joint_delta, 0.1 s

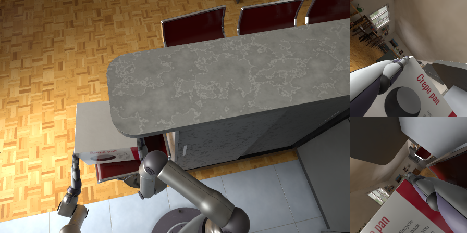R joints -13 78 112 22 -108 72, 605 -124 800, 90 44 5, 43 -90 8, 34, tips 63 114 81, 33 159 106, 5 169 112, -22 159 108. L joints 13 86 67 -82 -78 102, 662 43 788, -18 -98 10, -97 16 -21, 34, tips 61 -114 82, 33 -159 105, 5 -170 110, -22 -161 105. Camera 187 -44 1985, 28 -29 -92, -70 -71 1

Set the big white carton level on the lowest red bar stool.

R505499495463525491497t501497504i499495505m500494507r501495505 L495530438439481541485t500500500i498514514m500511512r501508509
